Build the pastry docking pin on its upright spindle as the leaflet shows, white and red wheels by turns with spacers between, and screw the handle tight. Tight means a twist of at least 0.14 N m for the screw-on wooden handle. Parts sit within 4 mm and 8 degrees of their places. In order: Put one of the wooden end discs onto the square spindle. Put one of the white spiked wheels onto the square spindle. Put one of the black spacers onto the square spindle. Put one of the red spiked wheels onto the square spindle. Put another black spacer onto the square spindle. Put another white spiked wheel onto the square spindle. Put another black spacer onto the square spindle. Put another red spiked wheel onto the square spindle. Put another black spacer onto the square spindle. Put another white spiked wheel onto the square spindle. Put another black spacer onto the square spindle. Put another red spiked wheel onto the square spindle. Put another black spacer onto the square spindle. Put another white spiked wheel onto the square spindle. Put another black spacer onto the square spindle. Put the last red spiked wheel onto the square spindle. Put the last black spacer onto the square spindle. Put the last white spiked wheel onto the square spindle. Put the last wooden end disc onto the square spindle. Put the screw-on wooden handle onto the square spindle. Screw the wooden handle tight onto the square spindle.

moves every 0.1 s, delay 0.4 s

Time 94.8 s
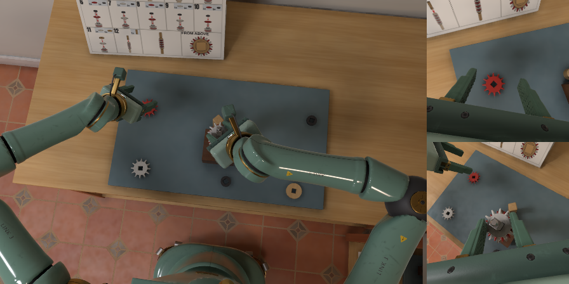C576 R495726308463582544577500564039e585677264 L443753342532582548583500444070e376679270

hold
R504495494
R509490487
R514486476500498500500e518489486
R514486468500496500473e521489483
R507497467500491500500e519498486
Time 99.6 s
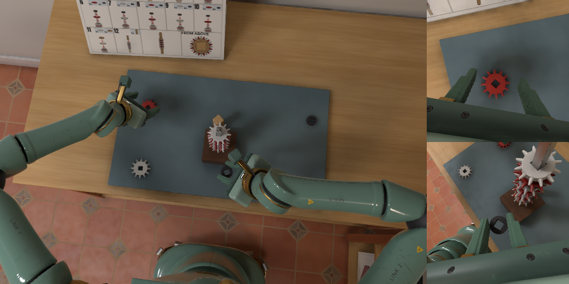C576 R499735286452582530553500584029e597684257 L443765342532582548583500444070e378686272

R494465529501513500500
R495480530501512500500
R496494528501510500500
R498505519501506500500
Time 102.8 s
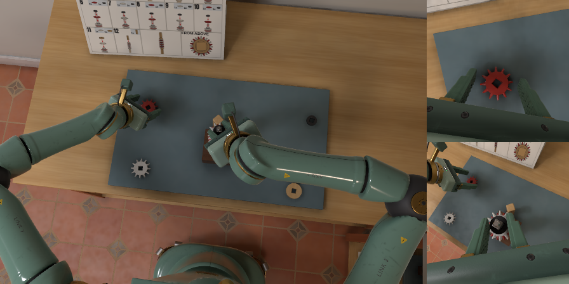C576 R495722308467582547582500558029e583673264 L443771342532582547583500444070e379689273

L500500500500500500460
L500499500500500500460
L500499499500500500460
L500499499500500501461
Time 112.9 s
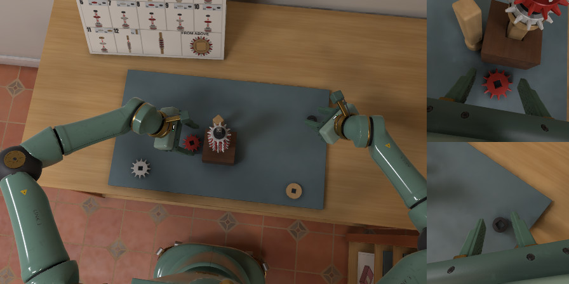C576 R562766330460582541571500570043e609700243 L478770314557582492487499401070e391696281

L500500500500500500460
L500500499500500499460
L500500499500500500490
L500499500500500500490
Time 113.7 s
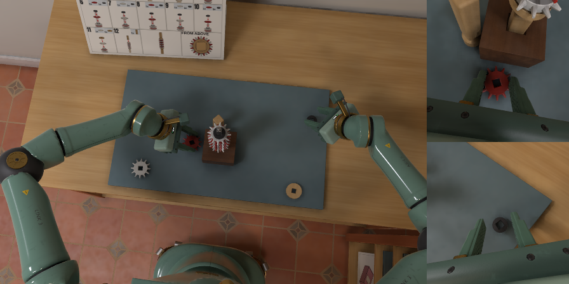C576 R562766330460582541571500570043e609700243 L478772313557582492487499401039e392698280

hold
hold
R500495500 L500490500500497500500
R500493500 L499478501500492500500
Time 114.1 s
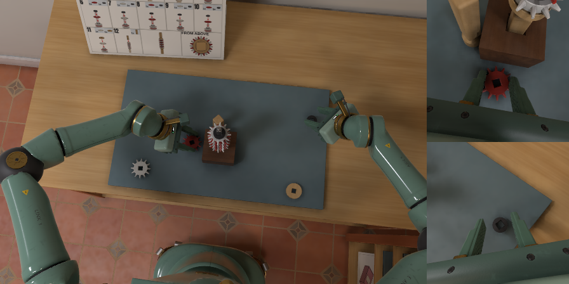C576 R562766330460582541571500570043e609700243 L478772313557582492487500401039e391698280

R500498500 L499463502500487500500e489472496
R500504499 L499453502500484500500
R500505499 L499448502500483501500
L499448502500482500500
L498447502499481500500
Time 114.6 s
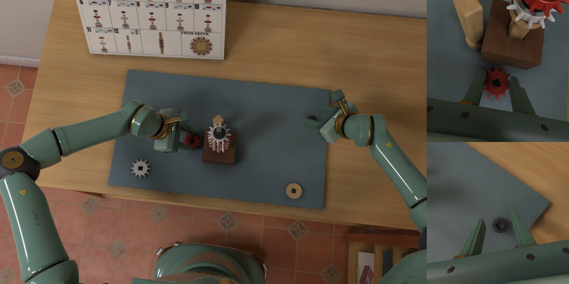C576 R562765331460582541571500570043e609699243 L477768314557582495492500400039e390695280

L498448503499481500500
L498447503500482501500
R500499500 L498447502500482501500e500465489
L498447502500481500500
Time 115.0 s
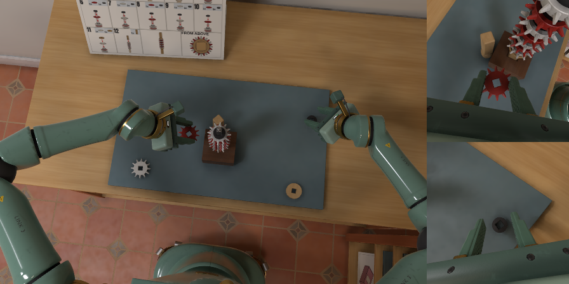C576 R562766330460582541571500570043e609700243 L477746315557582511518500402039e385680277

L500450501500481500500
L510462497500482501500
L521475492500482501500
L531488489500483500500
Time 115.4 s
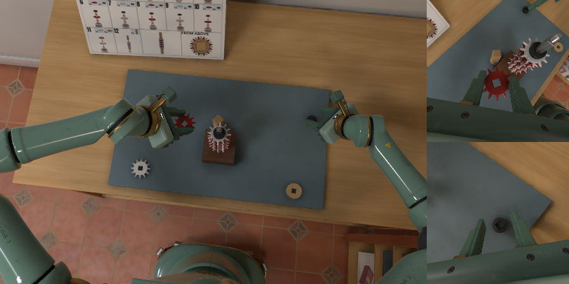C576 R562766331460582541571500570043e609700243 L476723316551582525544500410039e383666272

L536496488500484500500
L534500490500486500500
L530502492500488500500e539486505
L519507495500493500500
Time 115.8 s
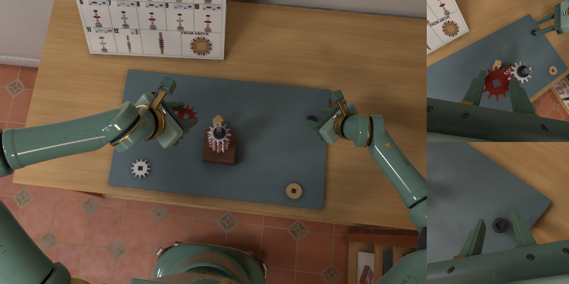C576 R562766331460582541571500570043e609700243 L480707315542582538567500426039e389654270

L509511497501497500500
L503512498
L500510499
L500506499
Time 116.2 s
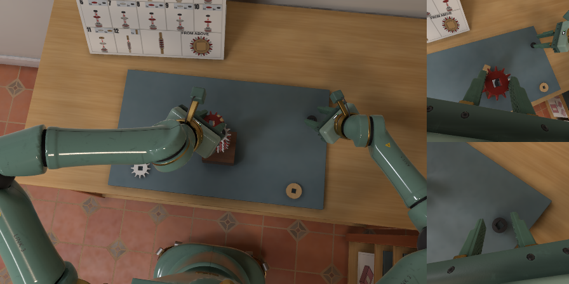C576 R562766331460582541571500570043e609700243 L495706311533582546581500442039e407646274

hold
hold
hold
L499500499499499500500
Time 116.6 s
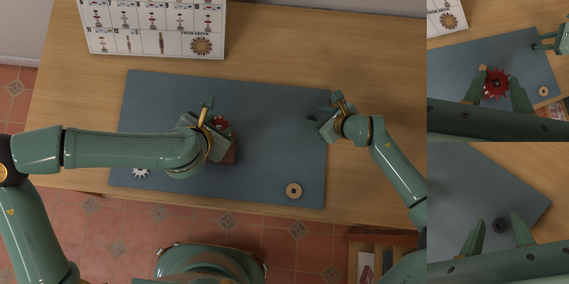C576 R562766331460582541571500570043e609700243 L497711311532582548583500444039e410647275

L500502499
L500504499
L500505499
L500504499
L500504499
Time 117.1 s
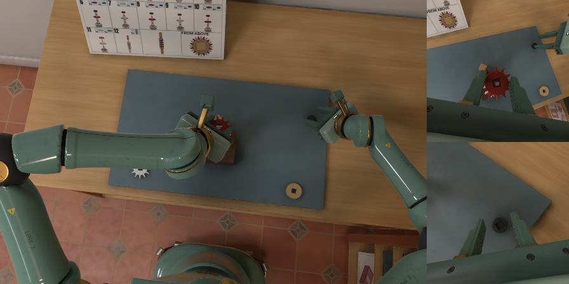C576 R562766331460582541571500570043e609700243 L497712310532582548583500444039e411647276

L500503499
hold
hold
hold
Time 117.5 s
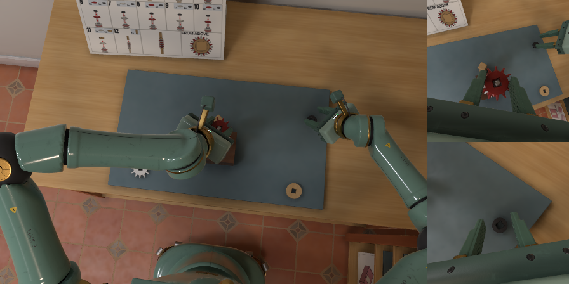C576 R562766331460582541571500570043e609700243 L498714310532582547583500445039e411648276

R499507499 L499506500
R499514499 L499513499
R499516500 L500515499
R499514500 L500512499
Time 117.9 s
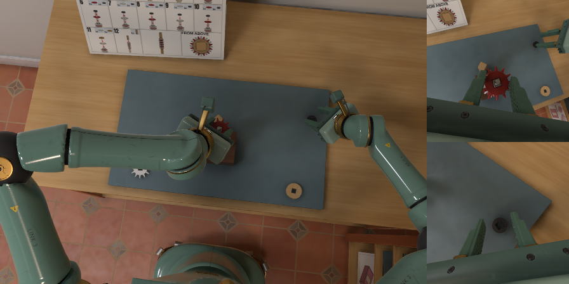C576 R562766331460582541571500570043e609700243 L498715310532582547583500445039e411649277

R500508499 L500506499
hold
hold
R500499500500500500460 L500500499500500500531
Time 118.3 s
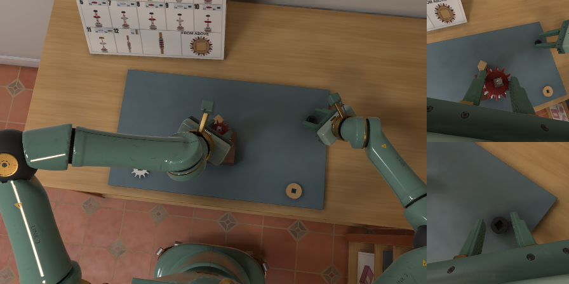C576 R562772331460582541571500570043e608702244 L498720310532582547583500445039e412651278

R500499500500500500460
R500499500500500500471
hold
hold
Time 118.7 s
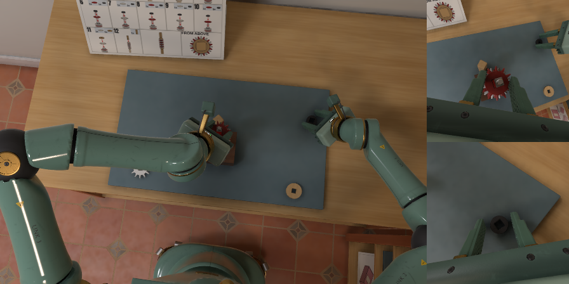C576 R562773330460582541571500570043e608703244 L498721310532582547583500445039e412652278

hold
R498491499 L495495494
R495480498 L489491487
R486469495500499500500 L478492480500503500500e475491489
R476464492500497501500 L469499477500507500500
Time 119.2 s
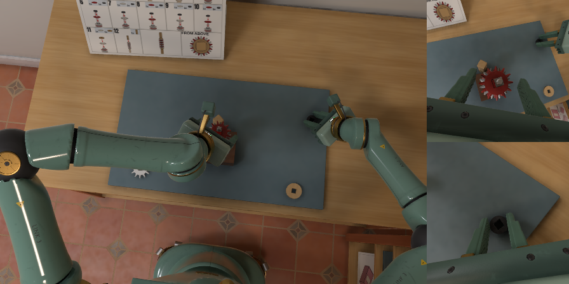C576 R562773331460582541571500570029e608703244 L498721310532582547583500445070e412652279

R468462490500497500500 L465512482500510500500
R465463489500497500500 L464525490500513500500
R464464489500496500500 L464532495500514500500
R464464489500496501500 L464532495500514500500e456525486
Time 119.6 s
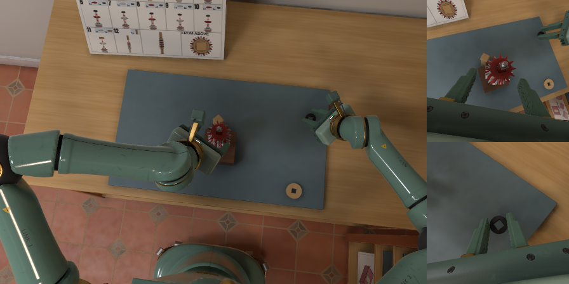C576 R558763329459582541571500571029e609699244 L491718304533582547582500442070e407649276

R464463488500496501500 L465532494500515499500e458531483
R463463488500496500500 L465532494500515499500e455540479
R463463489500496500500 L464532496500514500500e458544476
R464464489499496500500e488479512 L464532496499514500500e462543472
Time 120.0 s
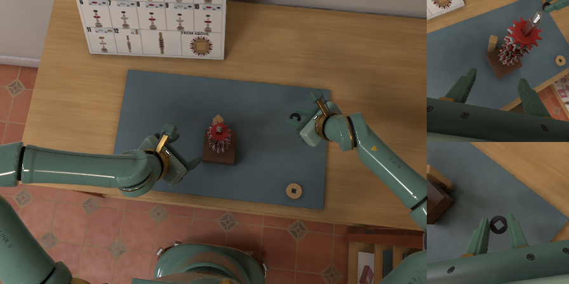C576 R543748324458582539567499574029e609692245 L476729299541582540569500428070e388657271

R465463489500497500500 L464531496500514500500e469536469
R464463488500497501500 L464531495501514500500e476528470
R464464487500496501500 L465532495500514500500e481523473
R464464489500496500500 L468531496500514500500e486517478
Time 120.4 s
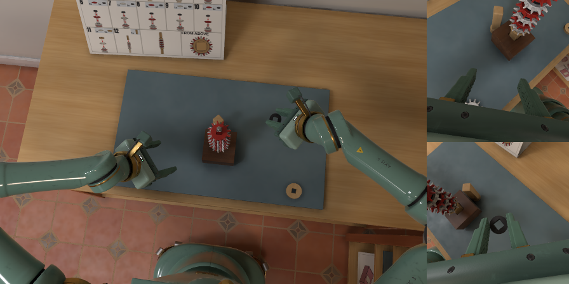C576 R528732319455582536563500578029e606685249 L460744297549582530552500414070e369673262

R464467489500497500500 L478526497501511500500e494511489
R464472488500497500500 L489520498500508500500e500508499
R467484489500497501500 L497511499e501504502
R472496491500497501500 L500504499500501501500
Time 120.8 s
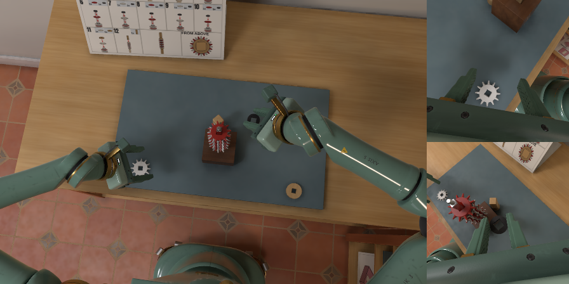C576 R513716313453582534559500581029e599675254 L445758295555582518533499406070e358686249

R482506494
R491510497
R497511498
R500510499 L500499500
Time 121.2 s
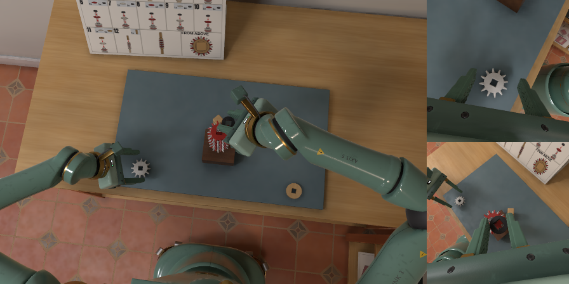C576 R498707309452582532555500583029e590668259 L440765294556582513524499403070e357690246

hold
hold
hold
R500500500
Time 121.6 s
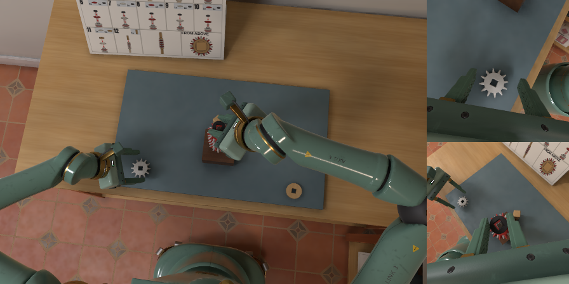C576 R494711307451582531554500584029e587669261 L440765294556582513524500403070e357690247

R500502500
R500504500
R501505499
R501505499
R500505500
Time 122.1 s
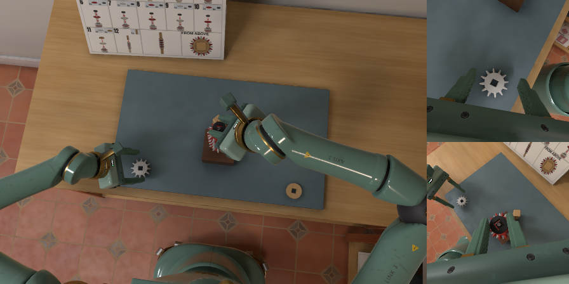C576 R495713307451582531554500584029e588670261 L440765294556582513524500403070e357690247

R500505500
hold
hold
R500499499
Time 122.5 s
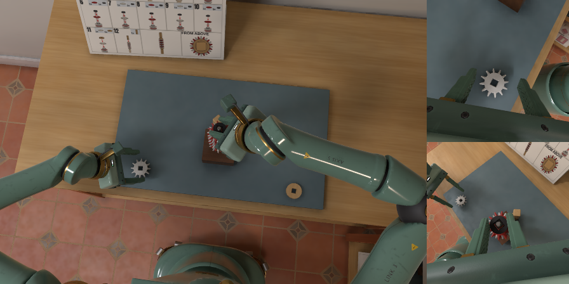C576 R495715307451582531554500584029e588671261 L440765294556582513524500403070e357690247

hold
R500500499 L500501499
R500504499 L500507500
R500508500 L501514501
R500509500 L501516501
R500508500 L500514500
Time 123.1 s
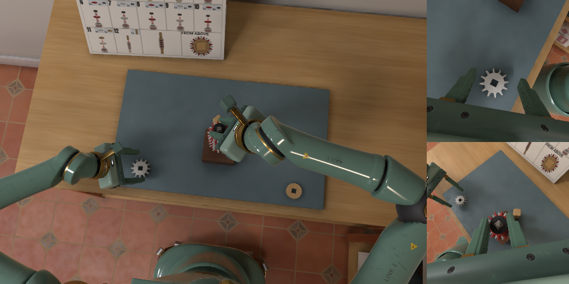C576 R495716307451582531554500584029e588672262 L440765294556582513524500403070e357690247

R500505499 L499508500
hold
hold
R500500499500500499514 L500499499500500500460
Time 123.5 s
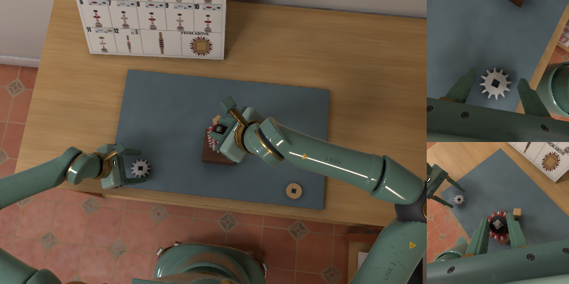C576 R495719308451582531554500584029e588674262 L441770294556582513524499403070e358692249

L500499499500500500460
R500499500500500500500 L500499500500500500460
L500500500500500500490
L501500500501500500490
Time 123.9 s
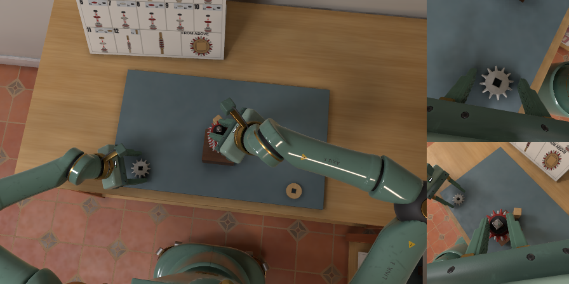C576 R495720307451582531554500584029e588674262 L440772295556582513524500403070e359692249

L500500499501500500490
L500499499
hold
hold
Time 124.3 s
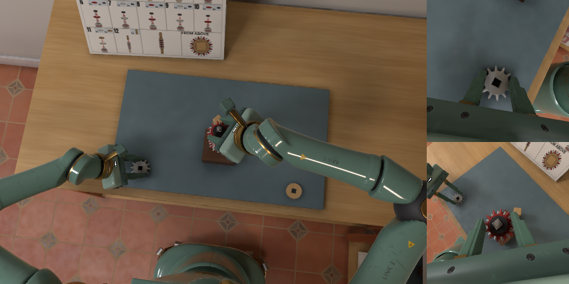C576 R495720307452582531554500584043e588674262 L440772295556582513524500403039e359692249

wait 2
R506495495 L501490500
R514491490 L504478501
R525492483500498500500 L513467502
R533498478500497500516 L523459504499501500500e506485511
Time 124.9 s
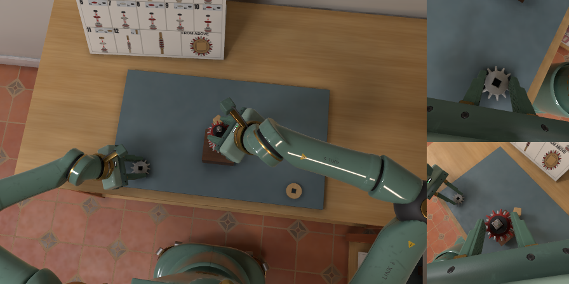C576 R495720307452582531554500584043e588674262 L440772294556582514524500403039e359692249

R535513478500495500500 L529457506e511482518
R533527479500493500500 L532457507500501500500
R531534481499492500500 L533457507
R531534481499492499500 L532457507500502500500
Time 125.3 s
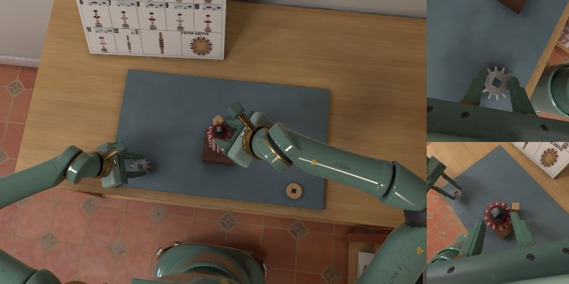C576 R501718304452582531553500585043e594673258 L443764295556582514524501403039e358690249

R531534481500492499500e522515471 L532457507
R531535481500492500500 L532457507
R531535481499493500500 L532457507
R531535481499493500500 L532457507500501500500
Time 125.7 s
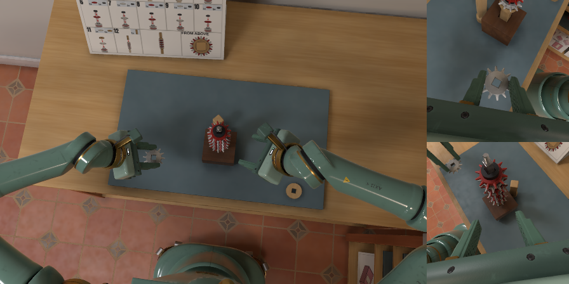C576 R515727295449582526546500589059e607680246 L456745299556582513523500403039e364682257

R530534481500492499500 L532457507e527475515
R530534481500492499500 L533459507e529476514
R530534482499493500500 L534466508501501499500e531478513
R528533483499493500500 L535475508e534484514
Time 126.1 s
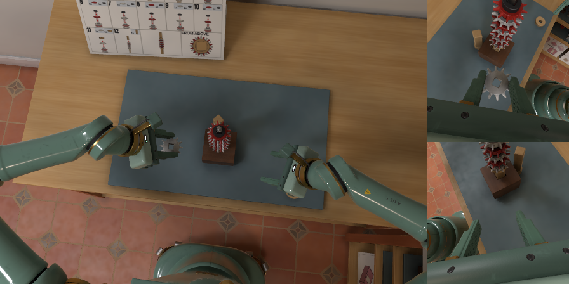C576 R529742288446582520535500594059e616688234 L470726302556582512522500402039e373673266

R518528488500494499500 L534486508
R508521494500496499500 L531497507500500500500
R503510498 L520506505
R501503499 L510511502
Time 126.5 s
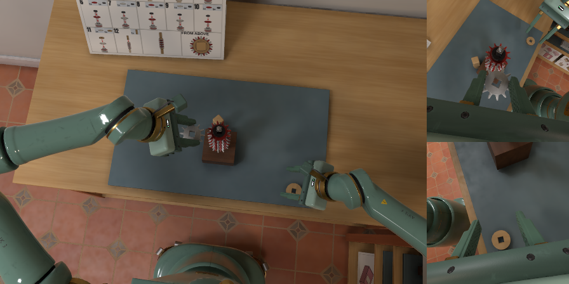C576 R542757280444582514525500597059e621693222 L484709306556582511520500402039e386663273

L503512500
L500510500
L499506500
hold
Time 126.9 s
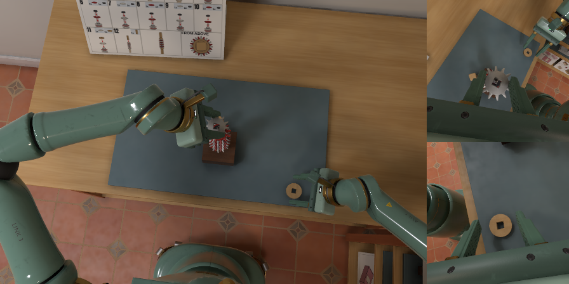C576 R547766277444582511518500598059e622696219 L497707309556582511519500402039e398661278

hold
hold
hold
L500500499
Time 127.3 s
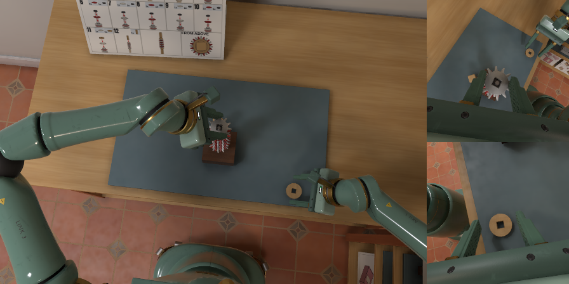C576 R547766277444582511519500598059e622696219 L498711309556582511519500402039e399663279

L500502499
L500504500
L500504500
L500504499
L500505499
L500505499
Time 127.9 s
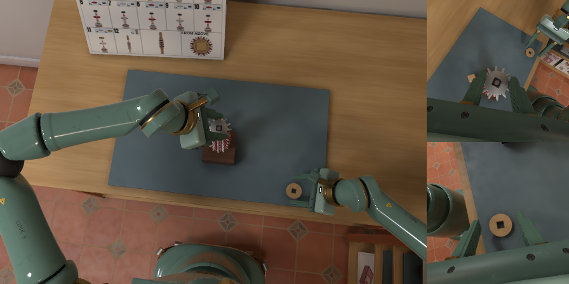C576 R547766277444582511519500598059e622696219 L498712309556582511520500402039e399663279

hold
hold
hold
R499507500500499500500 L500504500
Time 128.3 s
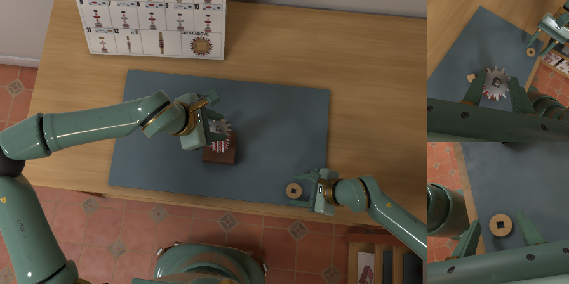C576 R547766277444582511519500598059e622696219 L498714309556582511520500402039e399664280

R499514500 L500507500
R500516500 L500506500
R500514500
R500508500
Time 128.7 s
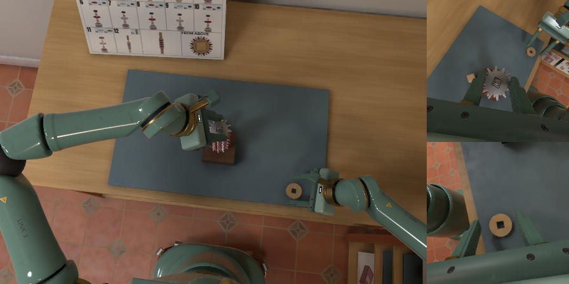C576 R547766277444582511519500598059e622696219 L498715309556582511519500402039e399664280

hold
hold
R500500499500500500460 L500500499500501500531
R500500500500500500460
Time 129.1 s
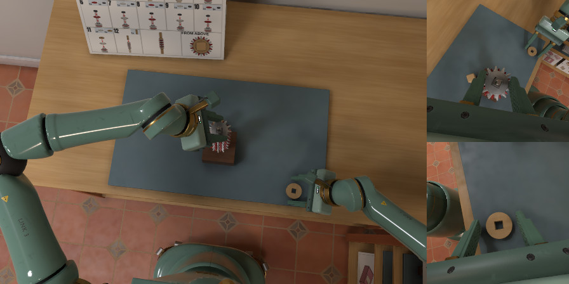C576 R547773277444582510518500598059e621698221 L498717309556582511519500402039e399665280

R500499500500500500460 L500500500500500500500
R499499500500500500490
R499499499500500500490
R500500499500500500490 L499499499
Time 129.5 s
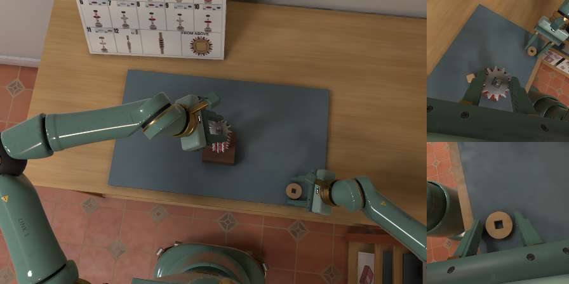C576 R547773277444582510518500598044e621698222 L498717309556582511519500402056e399665280

hold
hold
hold
hold
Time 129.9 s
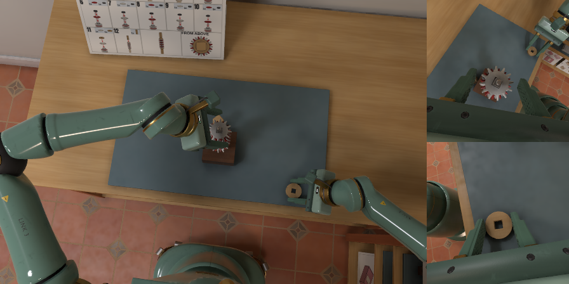C576 R547773277444582510518500598043e621698222 L498717309556582511519500402070e399666280

hold
R499489500 L493495498
R496478502 L483489497
R487467507e499487507 L470483496
R478460512500499500500e495485517 L461484495500501500500
R473457516500498500500 L459501499500503501500
R471457517500497500500 L461521504499505502476
